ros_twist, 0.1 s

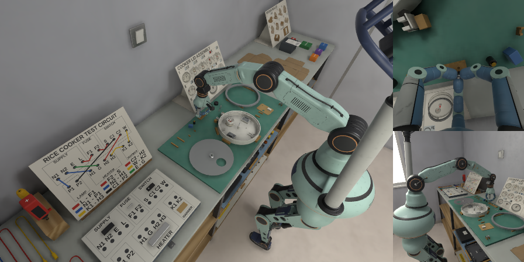R 651 31 38, 0 0 -100, 70 71 0, 6, tips 0 -11 133, 10 5 132, -9 5 133. Base. Camera 99 831 967, 39 -54 -74, -79 -62 4

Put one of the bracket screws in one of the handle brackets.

twist: {linear: {x: -0.008, y: -0.002, z: 0.094}, angular: {x: 0.00, y: -0.01, z: 0.09}}
gripper: {position: 0.004}
thumb: {thumb_x: 0.000, thumb_y: 0.000, thumb_z: 0.000}
index: {index_x: 0.000, index_y: 0.000, index_z: 0.000}
middle: {middle_x: 0.000, middle_y: 0.000, middle_z: 0.000}
cmd_vel: {linear: {x: 0.000, y: 0.000}, angular: {z: 0.00}}
